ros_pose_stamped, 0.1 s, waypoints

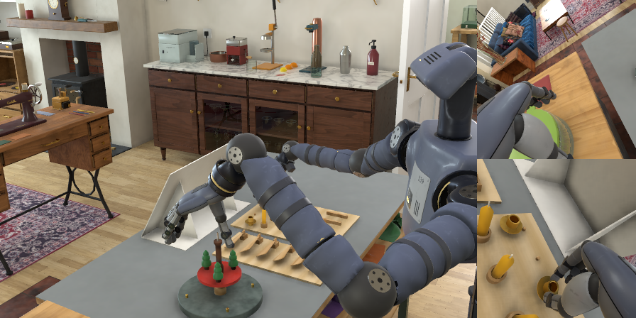R 461 -702 39, 0 -1 -100, 100 7 0, 8, tips 15 28 125, 16 58 126, 6 44 74, -10 41 65, -21 39 59. L 610 225 392, 0 0 -100, -94 34 0, 96, tips 15 12 123, 21 -106 124, 4 -106 125, -13 -107 122, -28 -104 102. Base. Camera 511 1235 930, 2 -94 -35, -100 -1 -3
right_pose: {position: {x: 0.4614, y: -0.7024, z: 0.0393}, orientation: {x: 0.680, y: 0.733, z: -0.002, w: 0.002}}
right_gripper: {position: 0.0083}
right_thumb: {thumb_x: 0.0148, thumb_y: 0.0276, thumb_z: 0.1247}
right_index: {index_x: 0.0157, index_y: 0.0580, index_z: 0.1259}
right_middle: {middle_x: 0.0065, middle_y: 0.0438, middle_z: 0.0735}
right_ring: {ring_x: -0.0097, ring_y: 0.0405, ring_z: 0.0655}
right_little: {little_x: -0.0211, little_y: 0.0388, little_z: 0.0590}
left_pose: {position: {x: 0.6102, y: 0.2252, z: 0.3916}, orientation: {x: 0.573, y: -0.819, z: 0.001, w: 0.001}}
left_gripper: {position: 0.0960}
left_thumb: {thumb_x: 0.0151, thumb_y: 0.0120, thumb_z: 0.1231}
left_index: {index_x: 0.0211, index_y: -0.1057, index_z: 0.1242}
left_middle: {middle_x: 0.0040, middle_y: -0.1062, middle_z: 0.1253}
left_ring: {ring_x: -0.0125, ring_y: -0.1069, ring_z: 0.1215}
left_little: {little_x: -0.0281, little_y: -0.1044, little_z: 0.1022}
base: {forward: 0.0000, left: 0.0000, turn_left: 0.000}

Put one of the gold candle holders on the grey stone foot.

right_pose: {position: {x: 0.4612, y: -0.7023, z: 0.0398}, orientation: {x: 0.677, y: 0.736, z: 0.002, w: -0.001}}
right_gripper: {position: 0.0000}
right_thumb: {thumb_x: 0.0168, thumb_y: 0.0436, thumb_z: 0.1197}
right_index: {index_x: 0.0187, index_y: 0.0440, index_z: 0.1199}
right_middle: {middle_x: 0.0067, middle_y: 0.0438, middle_z: 0.0707}
right_ring: {ring_x: -0.0097, ring_y: 0.0405, ring_z: 0.0627}
right_little: {little_x: -0.0201, little_y: 0.0388, little_z: 0.0560}
base: {forward: 0.0002, left: -0.0001, turn_left: 0.001}
